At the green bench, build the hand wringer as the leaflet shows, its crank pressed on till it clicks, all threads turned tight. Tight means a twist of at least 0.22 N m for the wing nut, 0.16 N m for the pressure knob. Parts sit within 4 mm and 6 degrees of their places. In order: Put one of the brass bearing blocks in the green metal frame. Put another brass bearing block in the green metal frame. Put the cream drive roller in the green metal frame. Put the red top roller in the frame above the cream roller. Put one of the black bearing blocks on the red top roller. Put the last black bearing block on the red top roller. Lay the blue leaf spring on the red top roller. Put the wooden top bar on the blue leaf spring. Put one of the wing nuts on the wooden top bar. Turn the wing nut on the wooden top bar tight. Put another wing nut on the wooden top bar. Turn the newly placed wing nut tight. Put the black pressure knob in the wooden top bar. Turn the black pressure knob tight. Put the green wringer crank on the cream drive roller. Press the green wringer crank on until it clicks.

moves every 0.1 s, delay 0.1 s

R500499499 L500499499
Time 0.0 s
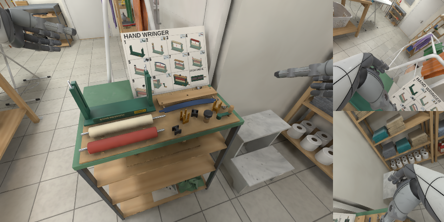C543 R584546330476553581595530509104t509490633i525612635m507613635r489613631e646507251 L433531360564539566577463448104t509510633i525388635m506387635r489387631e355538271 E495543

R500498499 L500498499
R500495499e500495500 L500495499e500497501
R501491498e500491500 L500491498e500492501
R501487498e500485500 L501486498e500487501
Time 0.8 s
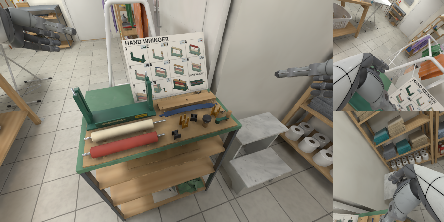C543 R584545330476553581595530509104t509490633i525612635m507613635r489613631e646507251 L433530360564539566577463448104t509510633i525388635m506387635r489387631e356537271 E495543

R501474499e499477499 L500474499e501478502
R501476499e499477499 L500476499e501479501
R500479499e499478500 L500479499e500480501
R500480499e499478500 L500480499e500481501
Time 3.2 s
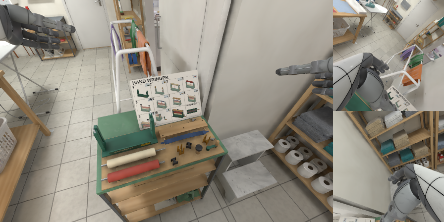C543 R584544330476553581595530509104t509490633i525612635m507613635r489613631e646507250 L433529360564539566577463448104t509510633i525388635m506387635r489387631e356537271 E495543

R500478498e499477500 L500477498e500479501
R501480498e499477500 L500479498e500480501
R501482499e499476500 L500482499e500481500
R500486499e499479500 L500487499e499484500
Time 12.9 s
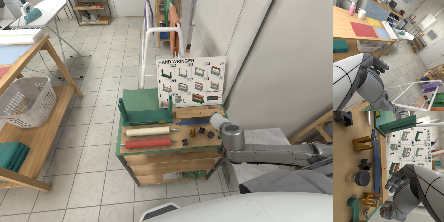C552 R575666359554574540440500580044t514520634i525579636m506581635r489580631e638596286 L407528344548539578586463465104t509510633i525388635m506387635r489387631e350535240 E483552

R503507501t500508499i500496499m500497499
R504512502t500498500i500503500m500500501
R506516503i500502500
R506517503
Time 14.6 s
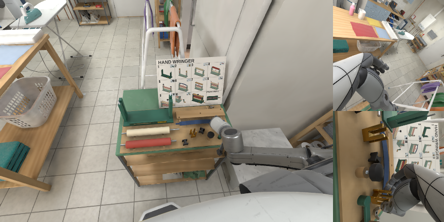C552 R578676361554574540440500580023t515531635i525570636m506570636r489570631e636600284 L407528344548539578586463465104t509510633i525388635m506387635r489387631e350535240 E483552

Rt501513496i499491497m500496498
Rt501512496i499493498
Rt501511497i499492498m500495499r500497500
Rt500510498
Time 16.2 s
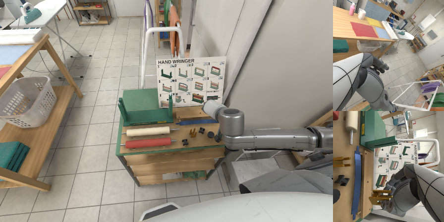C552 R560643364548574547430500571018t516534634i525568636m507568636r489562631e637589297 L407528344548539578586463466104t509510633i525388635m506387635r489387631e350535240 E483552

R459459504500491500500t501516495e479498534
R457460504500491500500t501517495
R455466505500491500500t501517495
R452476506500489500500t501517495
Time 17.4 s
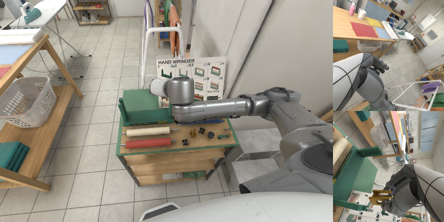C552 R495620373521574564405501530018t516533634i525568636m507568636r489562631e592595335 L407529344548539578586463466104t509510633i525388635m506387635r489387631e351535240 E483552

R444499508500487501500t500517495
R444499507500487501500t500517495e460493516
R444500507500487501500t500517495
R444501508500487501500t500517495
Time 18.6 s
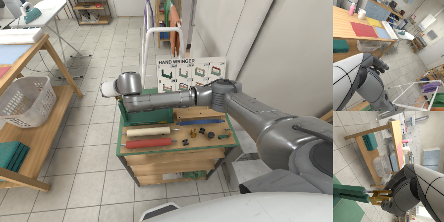C552 R442631381494574567400500491018t516533634i525568636m507568636r489562631e557595342 L407529343548539578586463466104t509510633i525388635m506387635r489387631e351535240 E483552

Rt500516495
Rt500517495m499492497
Rt500518495i498488496
Rt500518495i498487496
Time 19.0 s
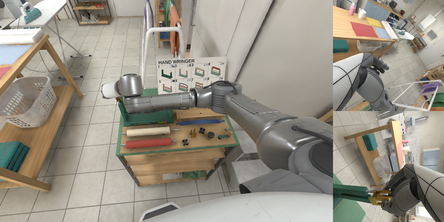C552 R442632381494574567400500491018t516533634i525567636m507568635r489562631e557596342 L407529343548539578586463465104t509510633i525388635m506387635r489387631e351535240 E483552

Rt500518495
R503498499t500517495
Rt500516495i499488496
Rt499515495
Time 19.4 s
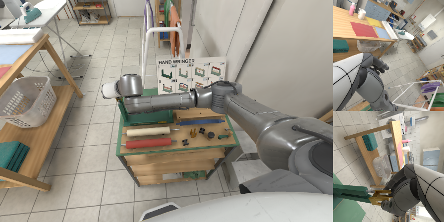C552 R442632381494574567400500491018t516533634i525567636m506568635r489562631e557596342 L407529343548539578586463465104t509510633i525388635m506387635r489387631e351535240 E483552

R502499499t499515496i499489496
Rt499514496
Rt499515496
R501500499499499501500t500516496m500493497
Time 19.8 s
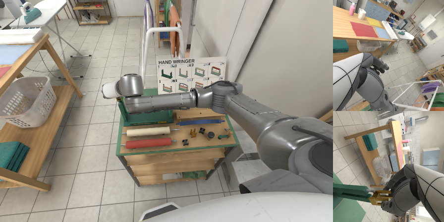C552 R443632381494574567400500491019t516532634i525567635m506568635r489562631e557596342 L407529343548539578586463465104t509510633i525388635m506387635r489387631e351535240 E483552

R501501499t500516496
R502503499498498502500t500516495
R502505499497498503500t500516495i498490497
R502508499497498503500t499515496
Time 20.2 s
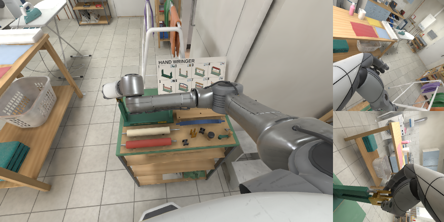C552 R442633381492575565401498490019t516532634i525567635m507568635r489562631e558597341 L407529343548539578586463465104t509510633i525388635m506387635r489387631e351535240 E483552

R502511499t499515496
R502517499t499515496
R501523498t499515496
R501531499t499515496
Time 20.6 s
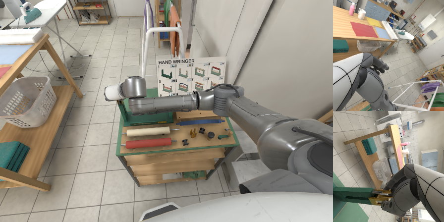C552 R442640381489577563401496488019t516533634i525567636m507568635r489562631e559601339 L407529343548539578586463465104t509510633i525388635m506387635r489387631e351535240 E483552

R501536499t499515496
R502538499t499515496
R502536498t499515496
R503530499t499514496r500496499
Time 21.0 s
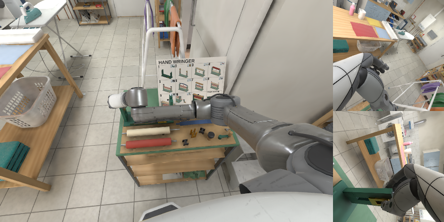C552 R442654381489577563401496488019t516533634i525567636m507568635r489563632e557609333 L407529343548539578586463465104t509510633i525388635m506387635r489387631e351535240 E483552

R502522499t499514496
R502513500t499514496r500496498
R502506500t499514496
R502502500t499515496
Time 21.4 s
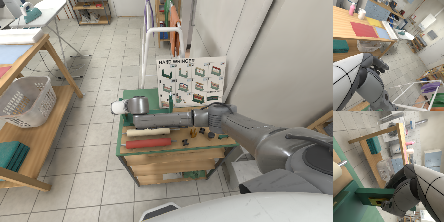C552 R442663381489577563401496488019t516532634i525567636m507568635r489562632e556612330 L407529343548539578586463465104t509510633i525388635m506387635r489387631e351535240 E483552

Rt499515496r500498499
Rt499515496
Rt499514496
Rt499511497i499492498m500495498r500498499
Rt500504499i500497499m500498499r500499500
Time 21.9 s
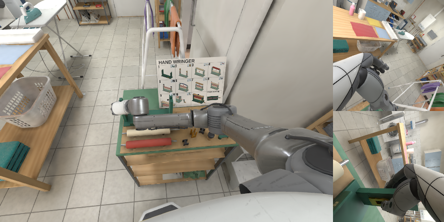C552 R442664381489577563401496488019t516532634i525567636m507568635r489562631e556613330 L407529343548539578586463465104t509510633i525388635m506387635r489387631e351535240 E483552

Rt500499500i500501500m500501500r500499500
Rr500501500
R502499499t500499500i500501500m500501500
Ri500501500r500501500
Rt500497500i500503500m500503500r500503500
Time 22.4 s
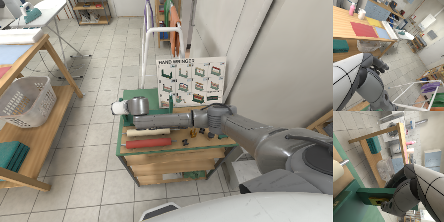C552 R443664381489577563401496488023t515530634i525569636m507570636r489564631e556613330 L407529343548539578586463465104t509510633i525388635m506387635r489387631e351535240 E483552

Rt499493500i500508500m500507500r500507499
Rt499493500m500507500r500513500
Rt499497500i500504500m500504500r500510500
hold
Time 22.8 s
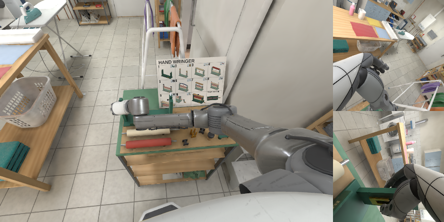C552 R443664381489577563401496488036t514524634i525577636m507577636r489574631e556613330 L407529343548539578586463465104t509510633i525388635m506387635r489387631e351535240 E483552

hold
R501498498
R502495494
R503491489e504497503
R504484482
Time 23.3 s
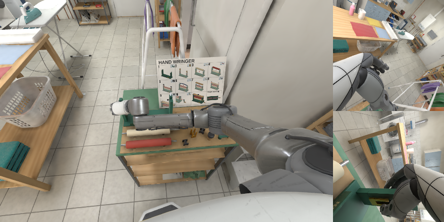C552 R443663380489577563401495488036t514525634i525577636m507577636r489577631e556613330 L407529343548539578586463465104t509510633i525388635m506387635r489387631e351535240 E483552

R505480477
R505482478
R503487484
R502493492
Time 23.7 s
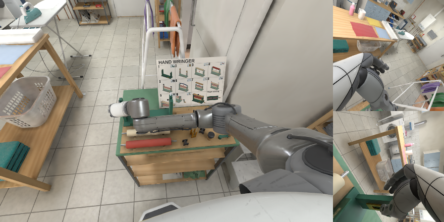C552 R444656372489577563401495488036t514525634i525577636m507577636r489577631e560612330 L407528343548539578586463465104t509510633i525388635m506387635r489387631e351535240 E483552

hold
hold
hold
R504499491500501500500t500499500i500501500m500501500r500501500
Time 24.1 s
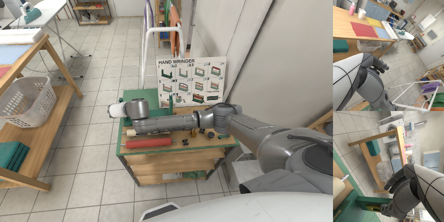C552 R444655370489577563401496488036t514525634i525577636m507577636r489577631e561612330 L407529344548539578586463465104t509510633i525388635m506387635r489387631e351535240 E483552

R508499481500503500500t500498500i500502500m500502500r500503500
R514500467500505500500
R518501456500506500500
R521501450500507500500t500499500
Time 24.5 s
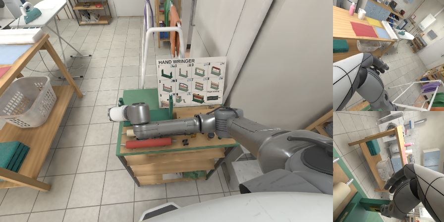C552 R447655363491577563400496492039t514523634i525578636m507578636r489580631e563616326 L407528343548539578586463465104t509510633i525388635m506387635r489387631e351535240 E483552

R524502450500509500500e510524471
R528503457500512499500
R533504467500515499500
R538504478500517499500
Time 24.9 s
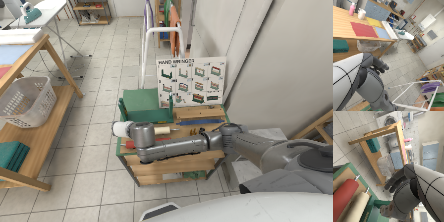C552 R456656344499577564400495504040t514522634i525579636m507579636r489580631e568626315 L407528344548539578586463465104t509510633i525388635m506387635r489387631e351535240 E483552

R542505486501519498500
R544505491501521498500
R544505492500521498500e512513474
R544506492500521498500e512511475
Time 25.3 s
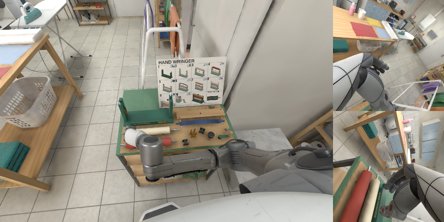C552 R473658338516577562404496529040t514522634i525579636m507579636r489580631e575634302 L407529344548539578586463465104t509510633i525388635m506387635r489387631e351535240 E483552

R544506492501521498500e511510475
R545505492501522498500e511509474
R545505492501521498500e511507474
R545505493500521498500e510506476
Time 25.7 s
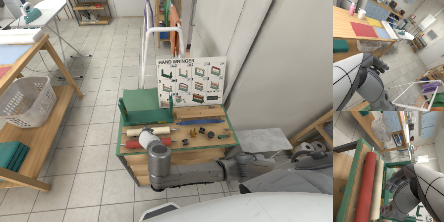C552 R494660334536577553419498559040t514522634i525579636m507579636r489580631e582638288 L407528344548539578586463465104t509510633i525388635m506387635r489387631e351535240 E483552

R544506497500521498500e510505479
R544506507501521498500e509502485
R543505517501521498500e508500492
R542505527500521498500e505498499
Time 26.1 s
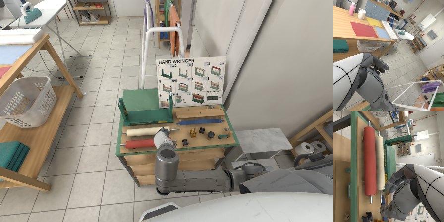C551 R510662334549576542436499577040t514522634i525579636m507579636r489580631e586640283 L407528344548539578586463465104t509510633i525388635m506387635r489387631e351535241 E483552

R541505534500521498500e503498505
R540505537501520498500e502497508
R537504534501519499500e501497510
R529503526501514499500
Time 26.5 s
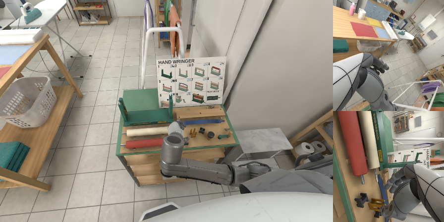C552 R529665347562575524464500593040t514522634i525579636m507579636r489580631e588638284 L407528344548539578586463465104t509510633i525388635m506387635r489387631e351535240 E483552

R520502517500509499500
R511501509500505499500
hold
R501499500
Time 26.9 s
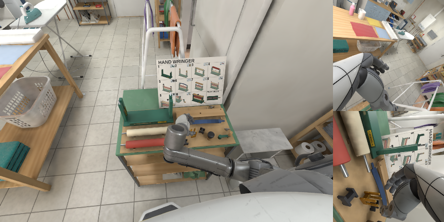C552 R535666353565574516475501597040t514522634i525579636m507579636r489580631e588638285 L407528344548539578586463465104t509510633i525388635m506387635r489387631e351535240 E483552

hold
hold
hold
R501500500
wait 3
R502504500
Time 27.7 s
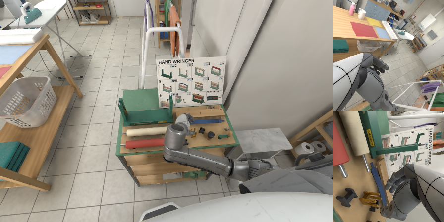C552 R536666353565574516476500597040t514522634i525579636m507579636r489580631e588638285 L407528344548539578586463465104t509510633i525388635m506387635r489387631e351535240 E483552

R504508500
R507513500
R508516501
R508518501
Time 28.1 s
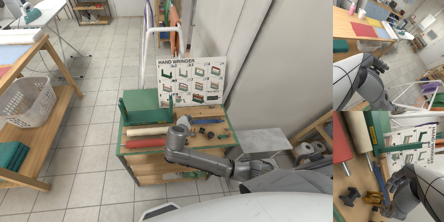C552 R537671354565574516476500597040t514522634i525579636m507579636r489580631e589638284 L407528344548539578586463465104t509510633i525388635m506387635r489387631e351535240 E483552

R507516501
R505511500
R504507500
hold
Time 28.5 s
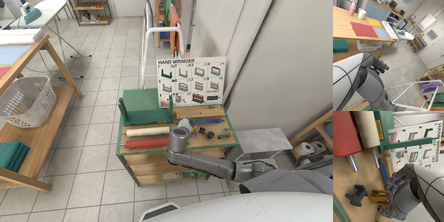C552 R539675354565574516476500597040t514522634i525579636m507579636r489580631e590638282 L407528344548539578586463465104t509510633i525388635m506387635r489387631e351535240 E483552

hold
hold
Rt501504500i500495500m500496500r500497500
Rt501507500i500493499m500492499r500493500
Rt502510500i500493499m500494499r500490500
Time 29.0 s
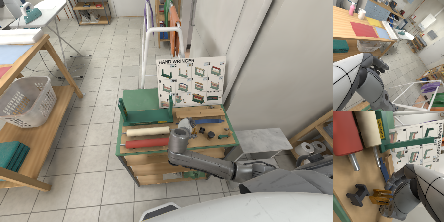C552 R539676354565574516476500597036t514524634i525576636m507577636r489579631e591638282 L407528344548539578586463465104t509510633i525388635m506387635r489387631e351535240 E483552

Rt501504500i500494500m500495500r500495500
Rt501503500i500496500m500496500r500495500
Rt500503499i500499500m499500500r500496500
Rt502518495i499491497m500496498r500495500
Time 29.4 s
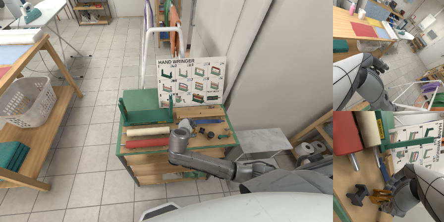C552 R539676354565574516476500597023t515531634i525570636m507570635r489569631e591638282 L407528344548539578586463465104t509510633i525388635m506387635r489387631e351535240 E483552

Rt503530489i498484494m500493497
Rt503530488i498483494m500491497
Rt502526490i498482494m499490497r500499500
Rt501523492
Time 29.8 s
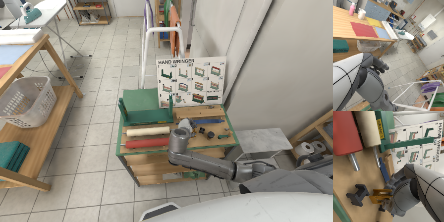C551 R539676354565574516476500597017t516537633i525570635m507571635r489566631e591638282 L407528344548539578586463465104t509510633i525388635m506387635r489387631e351535240 E483552

Rt501520492i497483494
Rt501518494i498487496m500492497
R501498499t501521492i498484494m500491496
R501493499t501523491i498482493
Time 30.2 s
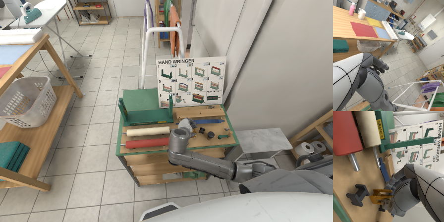C552 R539676354565574516476500597018t516536633i525570635m506570635r489566631e591638282 L407528344548539578586463465104t509510633i525388635m506387635r489387631e351535240 E483552

R501484499t501524491m500490496
R501472500t501525490i498482493e502496509
R499465499500497500500t501526490i498481493e504495511
R497464497500493500500t501526490e506494511
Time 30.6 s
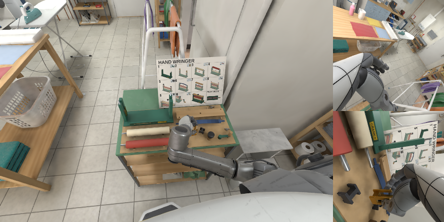C552 R539668354565574517475500597017t516536633i525569635m507570635r489566631e591637283 L407528344548539578586463465104t509510633i525388635m506387635r489387631e351535240 E483552

R493469496500489500500t501526490e509493509
R491475495500485500500t501525490e513491508
R490480494500482500500t501525490e517490507
R489482494500480500500t501525490i498482493
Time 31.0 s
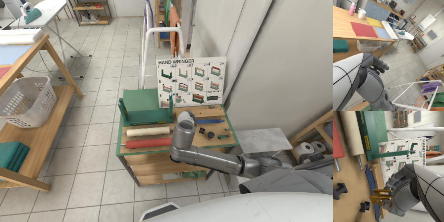C552 R536657353561574528458500591017t516536633i525569635m507570635r489566631e595634287 L407529344548539578586463465104t509510633i525388635m506387635r489387631e351535240 E483552

R489482497500480500500t501524491
R489483501500480500500t500524491
R488483506500480500500t500524491
R487482511500479500500t500524491i497482494
